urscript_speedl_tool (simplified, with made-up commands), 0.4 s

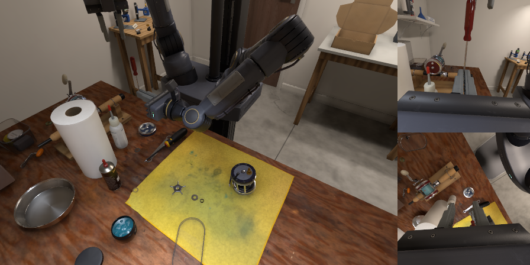R -259 250 696, 0 100 0, 90 0 43, 36. L -188 403 608, -82 0 57, 57 0 82, 2. Base. Camera 594, 0 69 73, 100 0 0

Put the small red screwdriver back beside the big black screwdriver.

right: speedl(in_tool([0.217, -0.049, -0.015, 0.00, 0.00, 0.00]), a=5)
right: rq_move(171)
left: speedl(in_tool([-0.025, -0.052, -0.024, -0.07, -0.62, 0.51]), a=5)
left: rq_move(254)
set_base([0.000, 0.000, 0.000])
